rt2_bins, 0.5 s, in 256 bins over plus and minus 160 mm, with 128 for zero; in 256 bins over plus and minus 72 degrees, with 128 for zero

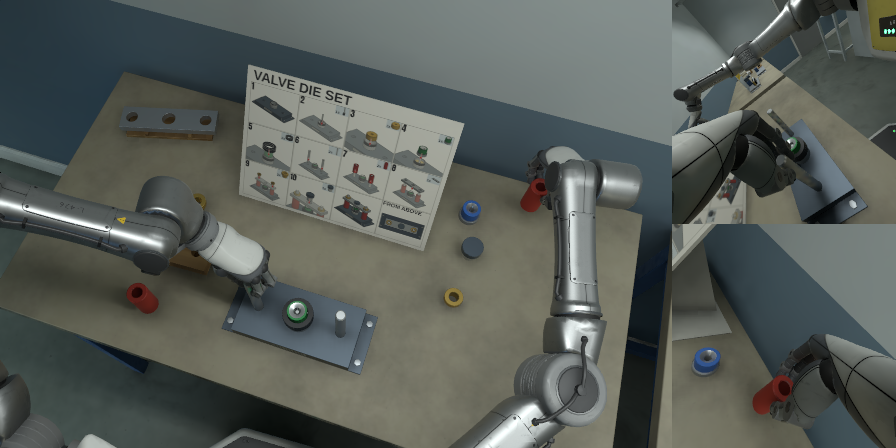R 822 -451 98, 0 0 -100, 90 44 0, 32, tips 14 25 134, 26 73 136, 6 73 135, -11 46 60. L 458 39 159, -1 -4 -100, 8 100 -4, 9, tips 16 -37 134, 26 -63 136, 6 -62 134, -11 -47 60. Base. Camera 174 -203 1157, 40 11 -91, 26 -97 -1

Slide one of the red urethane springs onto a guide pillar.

0 128 128 128 128 128 128 213 127 128 129 128 128 128 128 128 128 128 128 128 128 127 113 128 128 128 255 130 140 132 129 121 131 128 124 130 128 128 128 128 128 128
